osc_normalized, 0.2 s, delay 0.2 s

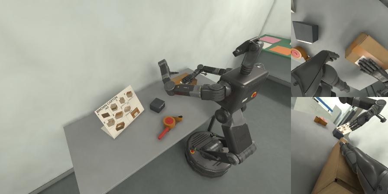R 523 -70 853, -1 37 -93, -2 93 37, 31, tips 55 104 74, 27 145 96, 4 155 100, -18 147 96, -41 125 83. L 517 151 1036, -32 -84 -44, 1 -47 88, 96, tips 15 12 123, 21 -105 124, 4 -106 125, -13 -106 122, -28 -104 102. Base. Camera -394 950 1876, 67 -32 -67, -50 -86 -8

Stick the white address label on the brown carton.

[0.001, -0.007, -0.003, -0.028, -0.002, 0.000, 0.68, 0.000, 0.000, 0.000, 0.000, 0.000, 0.000, 0.004, -0.007, 0.005, 0.000, -0.006, 0.009, 0.000, 0.000, 0.000, 0.000, 0.000, 0.000, 0.000, 0.000, 0.000, -1.00, 0.000, 0.000, 0.000, 0.000, 0.000, 0.000, 0.000, 0.000, 0.000, 0.000, 0.000, 0.000, 0.000, 0.000, 0.000, 0.000, 0.000, 0.000]
